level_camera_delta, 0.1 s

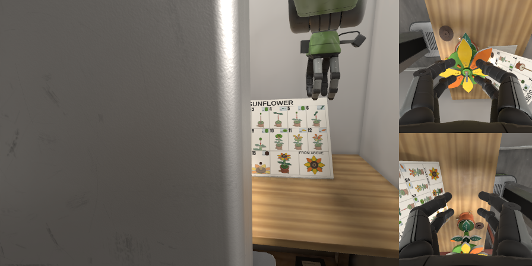R 314 82 635, 0 100 0, -24 0 -97, 49, tips 18 -33 147, 18 32 147, -18 32 146, -18 -32 147. L -53 63 726, 9 100 -3, 30 0 95, 37, tips 19 26 147, 18 -27 147, -18 -26 147, -18 26 147. Base. Camera 402, -2 26 97, 100 7 0

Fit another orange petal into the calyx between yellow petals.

R500500499t500500500i500501500m500500500r500500500 L447514519500468496501t500500500i500500500m500500500r500500500 B500500500
